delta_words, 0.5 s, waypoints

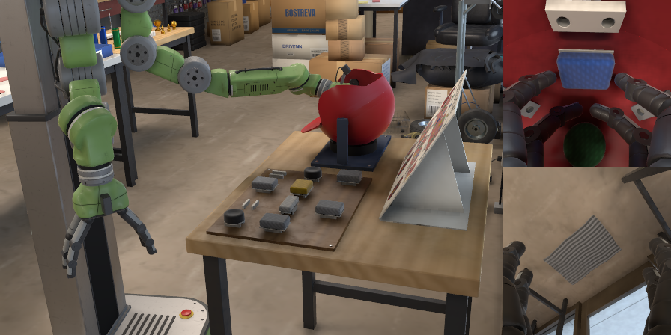R -291 534 969, 0 100 0, 88 0 47, 126, tips 18 -74 147, 18 74 147, -18 74 147, -18 -74 147. L 336 498 1694, 88 32 -34, -36 1 -93, 62, tips 19 37 146, 18 -41 147, -18 -12 141, -18 11 141. Base. Camera 629, -2 36 93, 100 6 0

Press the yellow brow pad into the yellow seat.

R left 1 tipaway 0r500500500 L left 70 up 70 away 20 tipaway 16 cw 9 tipright 5 open 18t500509500i500492499m500468505r500533506
